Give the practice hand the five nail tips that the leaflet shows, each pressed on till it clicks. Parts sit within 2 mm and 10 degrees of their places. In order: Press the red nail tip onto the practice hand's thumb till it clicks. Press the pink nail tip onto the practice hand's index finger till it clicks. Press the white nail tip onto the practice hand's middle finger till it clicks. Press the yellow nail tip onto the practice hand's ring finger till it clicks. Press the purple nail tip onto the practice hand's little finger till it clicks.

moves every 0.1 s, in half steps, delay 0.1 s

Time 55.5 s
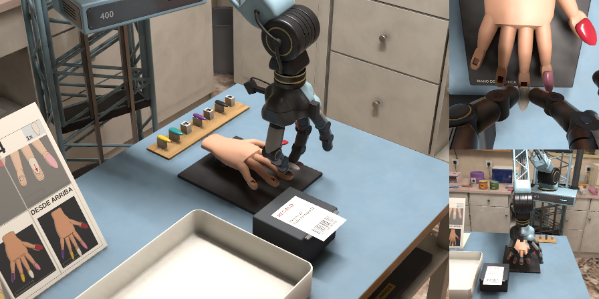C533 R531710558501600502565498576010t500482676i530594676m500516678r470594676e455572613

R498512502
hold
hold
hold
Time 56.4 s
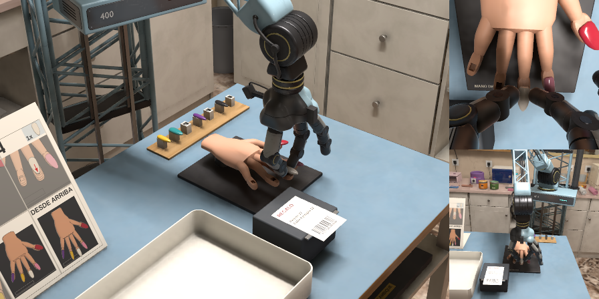C533 R530713559501600502565497576009t500482676i530594676m500515678r470594676e455573612

R500508500t500504499i500504498m500494498r500504498
R500508500i500508496r500508496
Ri500510495r500510495
hold
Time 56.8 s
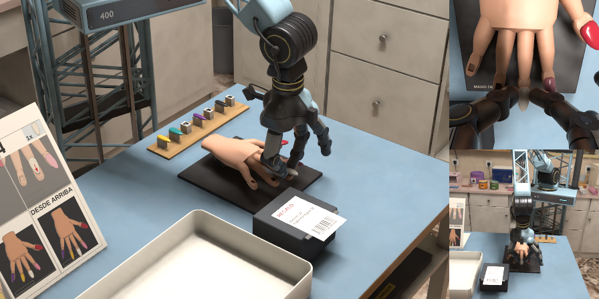C533 R530713559502600502565498576009t500483675i530596676m500515678r470596675e456574612

Ri500506497r500506497
Ri500504498r500504498
Ri500505497r500505497
R500508500i500505497r500505497
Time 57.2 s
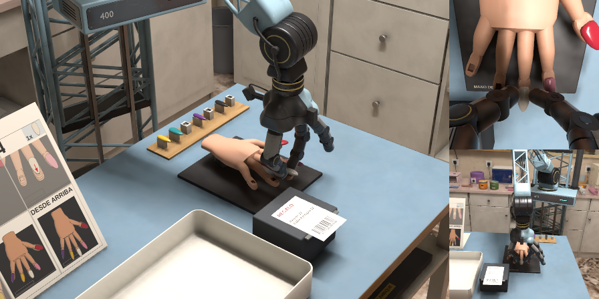C533 R530713559502600502565498576010t500482676i530606670m500516678r470606670e456574612

R500510500
R500512500i500503498r500503498
R500514502i500502498
R500516502r500502499
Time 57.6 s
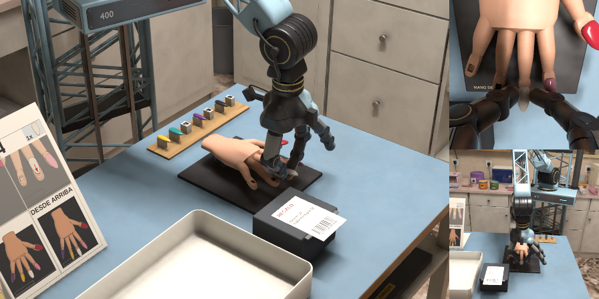C533 R530714559502600502565498576010t500482676i530611668m500516678r470611667e456574612

R500516500
R500516500t500506498i500501500m500493498
Ri500499501m500491498r500498501
Rt500507498i500497503m500490497r500497502
Ri500495503m500488496r500496502
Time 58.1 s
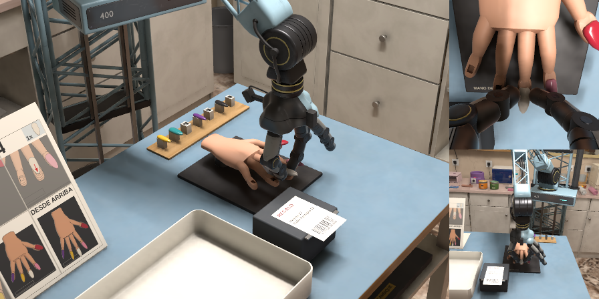C533 R530714559502600502565498576010t500483675i530612666m500516677r470612667e456574612

Rt500508497i500494503m500487495r500495503
Ri500495503m500486495r500494503
R502514502500500502500t500509497i500494503m500485495r500493504
R502512502495500503500i500493504m500486495r500492504
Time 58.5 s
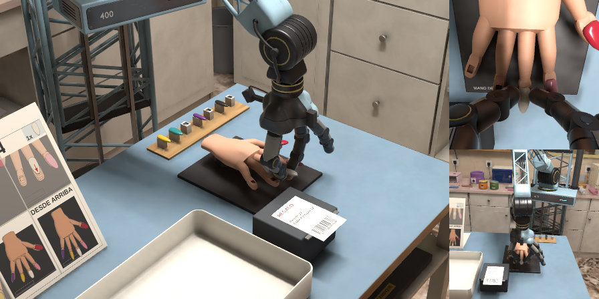C533 R530714559502600502565498576009t500483675i530606670m500516677r470607670e456574612

R502508502493500505500i500492504m500487496r500493504
R501504504493500507500t500508497i500494503r500494503
R502504502493500507500i500495502m500489496r500495502
R502504502m500489497
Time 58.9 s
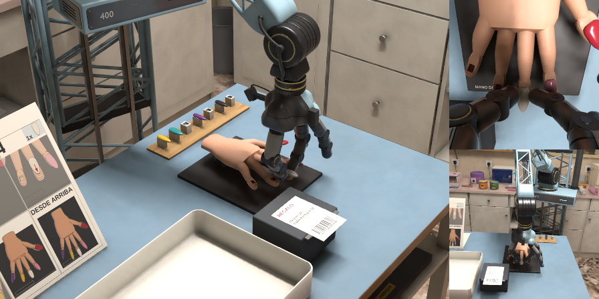C533 R530714559498600498566503575009t500482675i530598674m500515677r470598674e459573614

R500504502497500504500i500498501m500490497r500498501
hold
hold
hold
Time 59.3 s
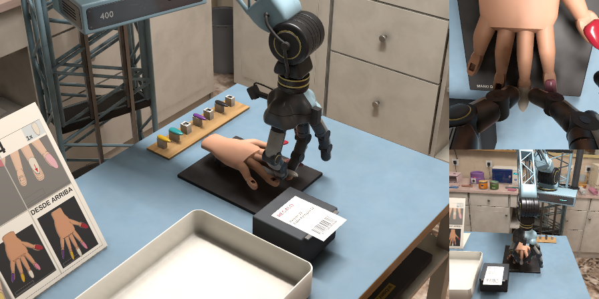C533 R530714559496600495566506575009t500482675i530595676m500515677r470595676e462572615

R498502500505498497500
R498500500507498495500t500508497
R496500497509500493500
R498498498509500493500
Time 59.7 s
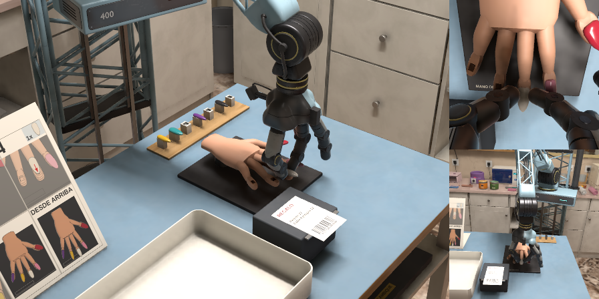C533 R530714559498600498565503576009t500482675i530595676m500515678r470595676e459573614

R498496500
R498496500503500496500
Rt500504499i500504499m500494498r500504498
Ri500507497r500507497
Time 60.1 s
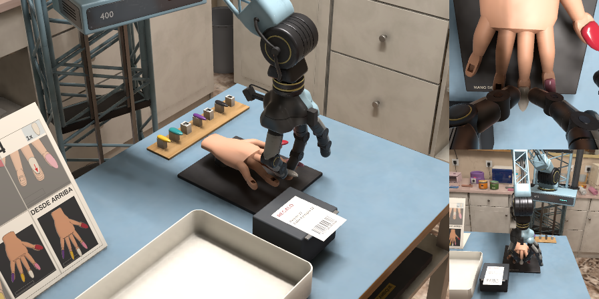C533 R530714559501600502565498576007t500483675i530595676m500514678r470595676e456574612

Ri500509496r500509496
Ri500507496r500508496
Ri500504498r500504498
Rt500501500i500498501m500498500r500498501
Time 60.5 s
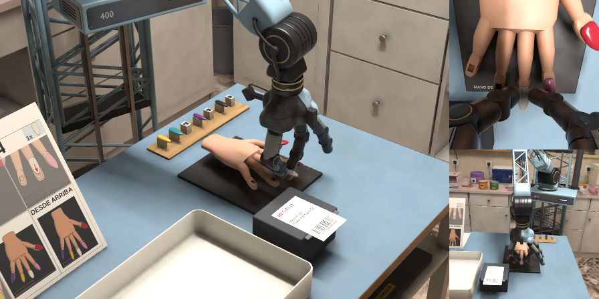C533 R530713559502600502565497576007t500484675i530604672m500514678r470603672e455574612

Rt500499500i500495503m500501500r500495502
hold
Rt500499500m500501500
Rt500499500i500499500
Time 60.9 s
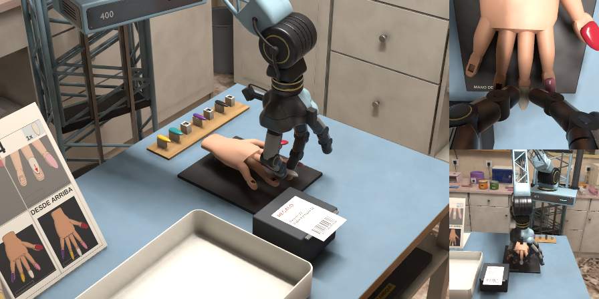C533 R530713559502600502565497576009t500483675i530601674m500516678r470600673e455574612

Rt500499500m500501500
R500498500t500499500
R500494500t500499500
R500482502
R495468503i500510494r500510495
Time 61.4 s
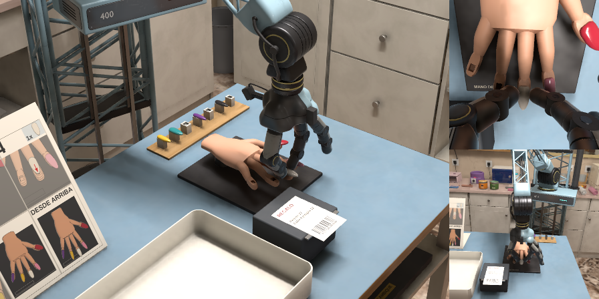C533 R530713559502600502565497576012t500482675i530600674m500517678r470600674e455574612

R476454515t500499500i500516490r500518490e471464518
R451448532i500516490m500501500r500519488e456446530
R423450548i500514490r500513490e442432543
R405460562i500510492e434428552
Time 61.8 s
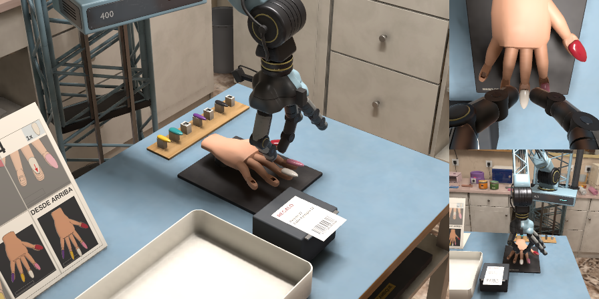C533 R523703564502600502565497576013t500481676i530615665m500517678r470617663e450566616

R396476567i500507494r500505496e434434554
R392486568i500505496e436440554
R392494570e440448552
R392500570r500505496
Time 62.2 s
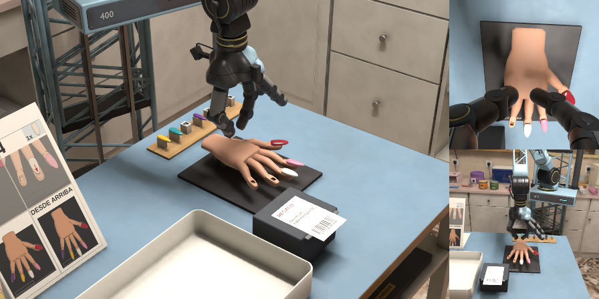C533 R502699577502600501565498576014t500481676i530624657m500518678r470620661e437552628

R392508570
R394514568r500503497
R396524569502498502500
R401534563
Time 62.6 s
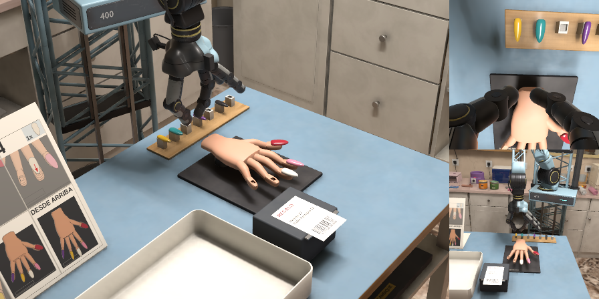C533 R479701592502600501565498576014t500481676i530625657m500518678r470624658e426542639

R420544552
R443546537
R469538522
R487526508
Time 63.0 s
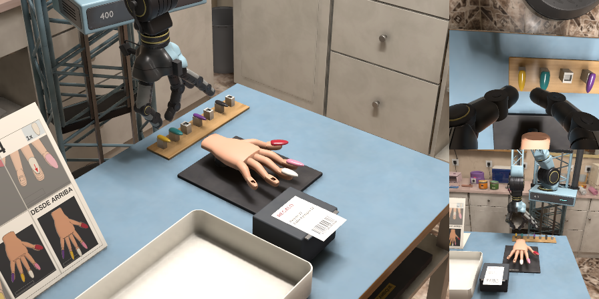C533 R465709601502600502564498576014t500481676i530625657m500518678r470625657e421541641

R496514501
hold
hold
hold
R500508500
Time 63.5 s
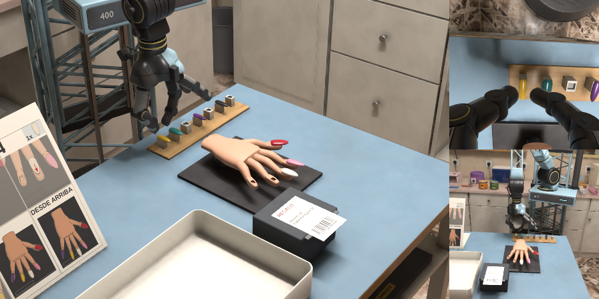C533 R463712602501600502565498576014t500481676i530625657m500518678r470625657e422542639

R500516500
R500524500
R500526500
R500524500
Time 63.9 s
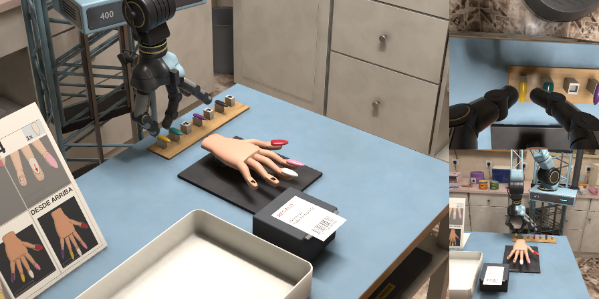C533 R463715602501600502565497576014t500481676i530625657m500518678r470625657e423544637

R500520500
R500512500
R502506500
hold
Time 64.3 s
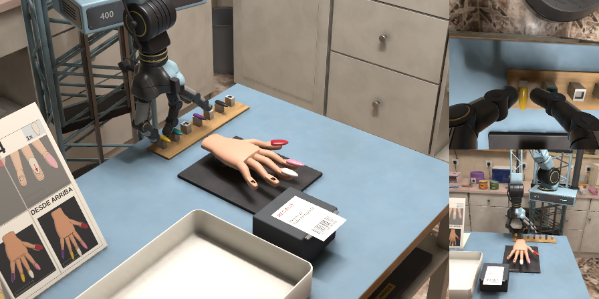C533 R463720602501600502565498576014t500481676i530625657m500518678r470625657e425546633

hold
hold
Rt500503500m500496500
R498500500t500504500m500495500
Rm500495500
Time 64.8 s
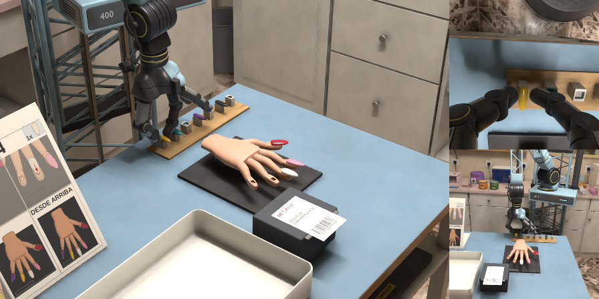C533 R464720602501600502565498576011t500482676i530625657m500516678r470625657e426546633

Rt500504500m500495500
Rt500501499m500496498r500499501
Rt500504498i500497502m500492496r500495504
Rt500506497i500493506m500488494r500493506
Rt500507497i500493506r500493506
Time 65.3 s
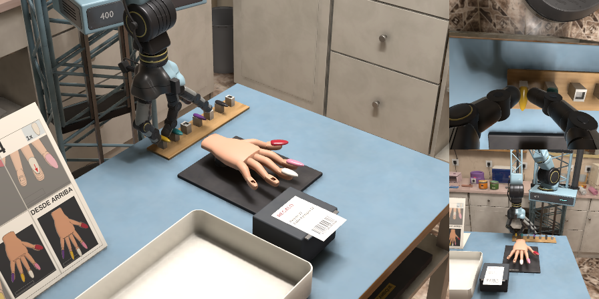C533 R463720602501600502565498576007t500483676i530625657m500514678r470625657e425546633

Rt500507497i500492506m500490496r500492506
Ri500492506r500492506
Ri500492506r500492506
Ri500492505r500492505
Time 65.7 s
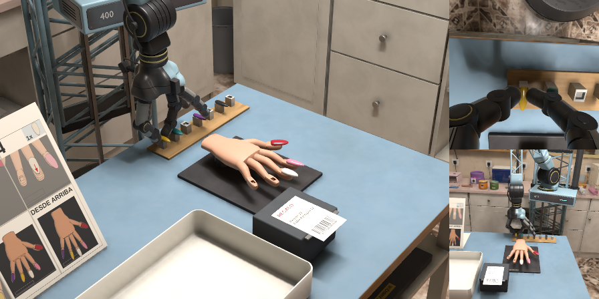C533 R463720602501600502565498576005t500484675i530615665m500512677r470614665e425546633

R500498500i500492505r500492505
R500496500i500492505r500492505
R500492500i500492505r500492505
R500488500
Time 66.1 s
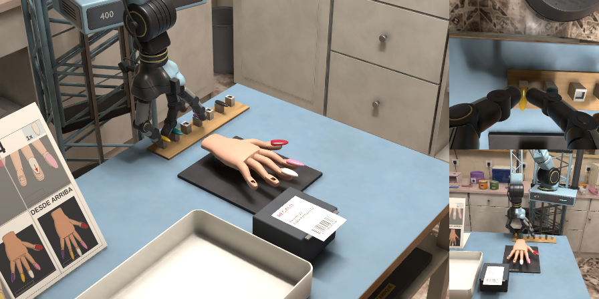C533 R463720602501600502565498576005t500484675i530606671m500512677r470606671e425546634

R500488500
R500490500
R500494500
hold
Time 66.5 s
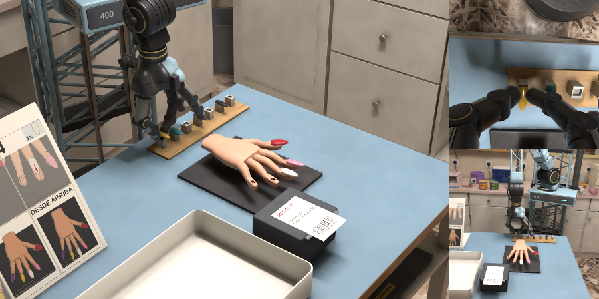C533 R463717602501600502565498576005t500484675i530600675m500512677r470599675e424545635

hold
hold
R500486500
R505468497
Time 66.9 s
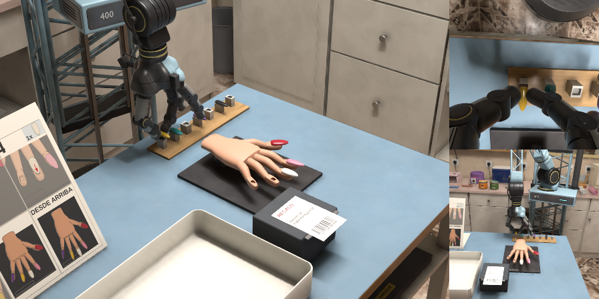C533 R463717602501600502565498576005t500484675i530599675m500512677r470599675e424545636

R518450486500502498500
R539440469500504498500
R562442448500506500500
R582450432500506500500
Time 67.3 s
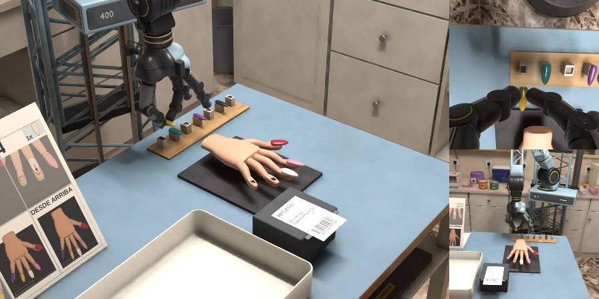C533 R468706598502600502566497575005t500484675i530599675m500512677r470599675e421541641

R595464424500508500500
R598476420500508500500
R598488420500508500500
R598494420500508500500
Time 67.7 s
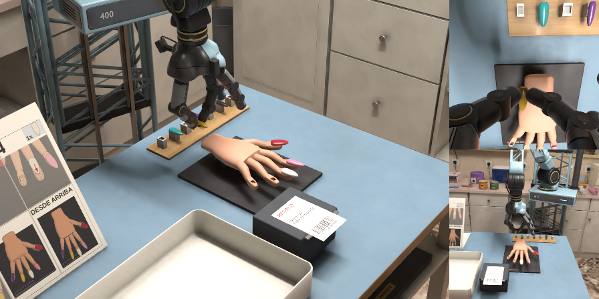C533 R488699582502600502570497571005t500484675i530599675m500512677r470599675e428545636

R598500420498508500500
R600504421498508500500
R598514420498508500500
R593522424498508498500
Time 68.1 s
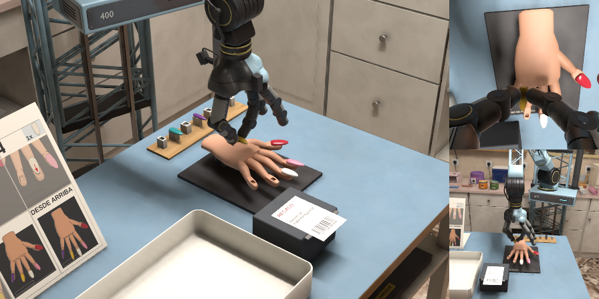C533 R508699565501600503574497567005t500484675i530599675m500512677r470599675e439555624

R577528438498508498500
R559530453
R534528470496502499500
R516524486
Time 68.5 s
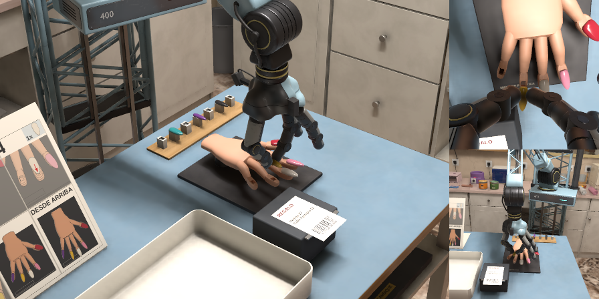C533 R522704554502600503577497564005t500484675i530599675m500512677r470599675e450568614

R505512497
R500504500
R498502500
hold
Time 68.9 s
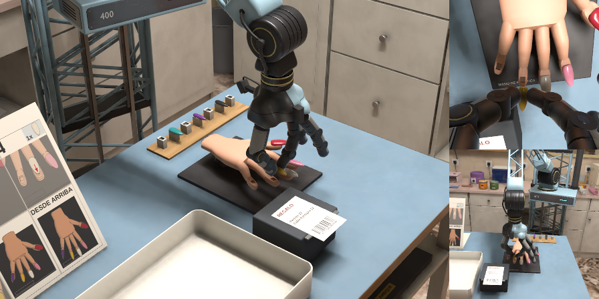C533 R525707552502600501577498564005t500484675i530599675m500512677r470599675e452571613

hold
hold
R497504504500502500500
R495508507
R493512509t500507497m500491497
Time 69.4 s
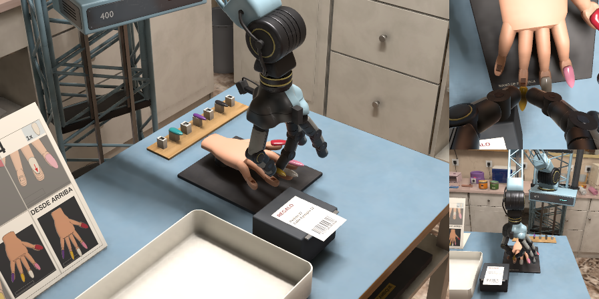C533 R524708553502600501578498563005t500484675i530599675m500512677r470599675e452571613

R493514507
R495516503
R500514502
hold
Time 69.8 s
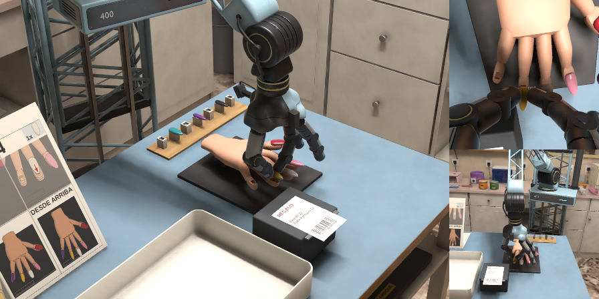C533 R523711554502600501578498563005t500484675i530599675m500513678r470599675e452571613

R500502502
hold
hold
R500502498
R500504498
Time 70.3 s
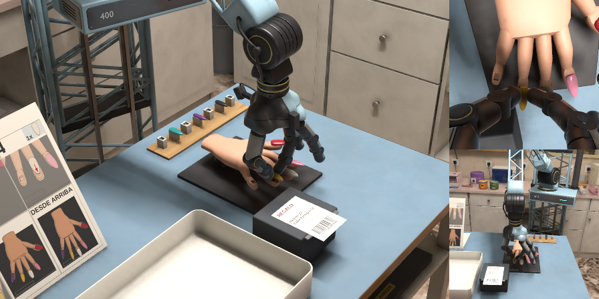C533 R523712554502600501578498563005t500484675i530599675m500513678r470599675e452572612

R500506500
R500508500
R500508500
R498508500t500502500i500502499m500496499r500502499
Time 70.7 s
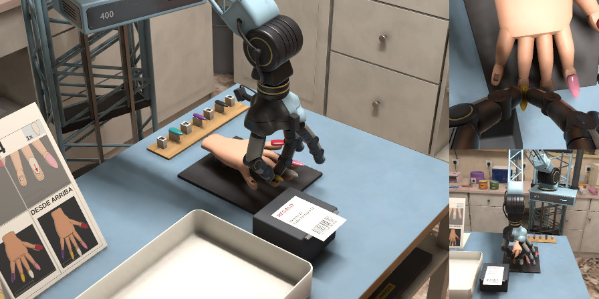C533 R523713554502600501578498563002t500486674i530599675m500512677r470599675e453572612

R498508500i500504497r500504497
Ri500505496m500494498r500505496
Ri500505497r500505496
Ri500505497r500505497
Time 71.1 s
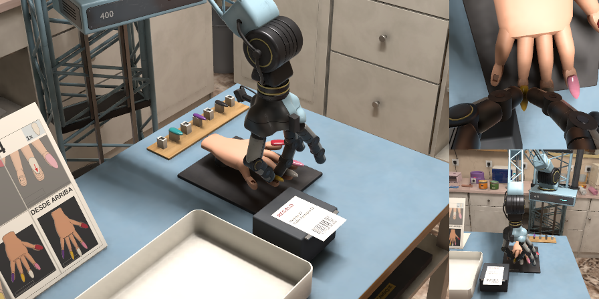C533 R523713554502600501578498563003t500486674i530602673m500513678r470602673e453573612

Ri500504498r500504498
Ri500504498r500505498
R498508500i500504497r500504498
R498510500i500504497r500504498
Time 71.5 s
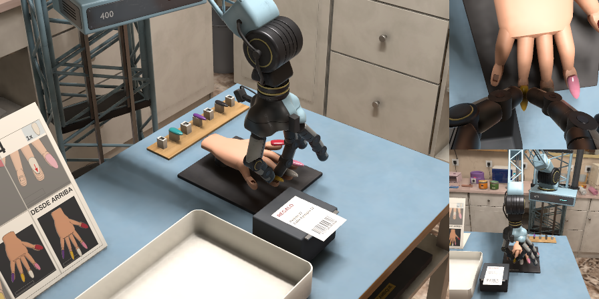C533 R523713554502600501578498563003t500486674i530609669m500513678r470609669e453573612

R498512500r500502498
R498514500r500502498
R498516500
R498516500502500500500
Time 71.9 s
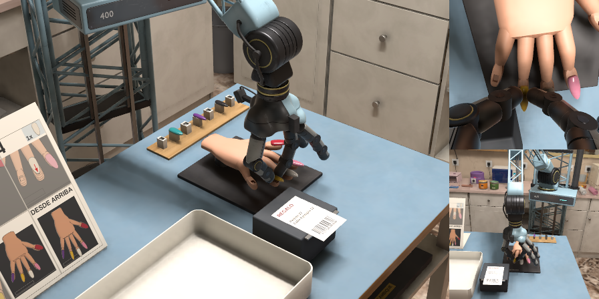C533 R523713554502600501578498563003t500486674i530611667m500513678r470611667e453573612

R500518500
hold
hold
Ri500502499r500501500
Ri500503498r500502499
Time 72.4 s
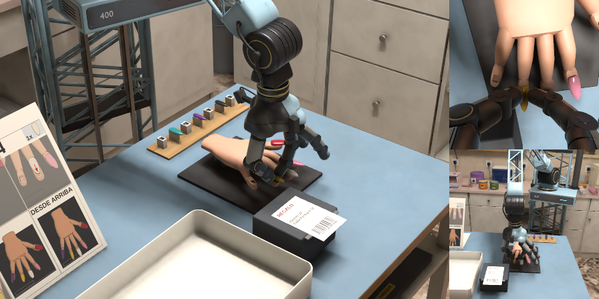C533 R523714554502600501578497563004t500486674i530612667m500513678r470613666e453573611

R498518500505500497500i500503498r500502499
R496518499507500491500r500502499
R496518499510500487500i500502499
R496518499510500489500r500501499
Rr500504497
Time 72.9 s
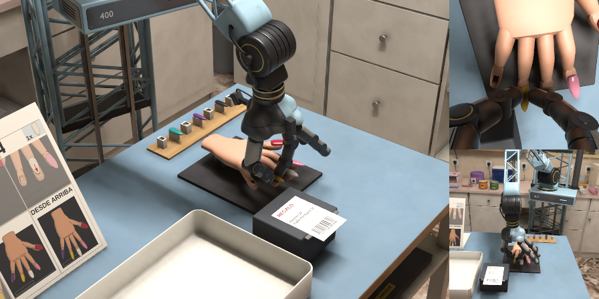C533 R523714553508600505577491563004t500486674i530615665m500514678r470616664e448575609

R500516500503500496500
Ri500501499
hold
hold
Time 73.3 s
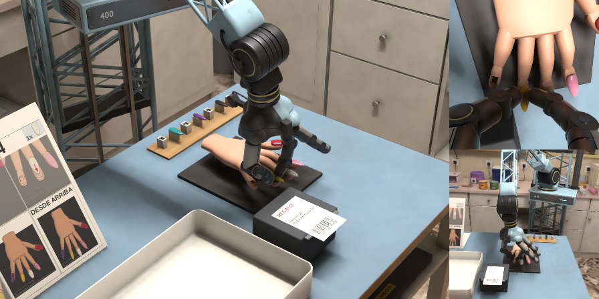C533 R523714553511599507577487563005t500486674i530616664m500514678r470618663e445576608

hold
hold
R500514502494500497500
R497514504487502494500
R499514506482502498500
